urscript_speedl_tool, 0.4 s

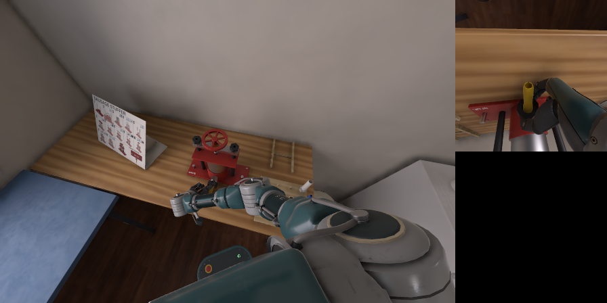R -84 797 323, 69 22 69, -41 91 12, 49, tips 15 14 125, 24 78 126, 6 77 126, -10 40 66, -21 39 60. Base. Camera 838, 0 83 56, 100 0 0

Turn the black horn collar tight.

speedl(in_tool([0.001, 0.000, -0.002, -0.02, -0.01, 0.02]), a=5)
rq_move(169)
set_thumb([0.003, 0.017, -0.002])
set_index([-0.002, -0.011, -0.002])
set_middle([0.000, -0.010, -0.004])
set_ring([0.000, 0.000, -0.004])
set_little([-0.001, 0.003, -0.003])
set_base([0.000, 0.000, 0.000])
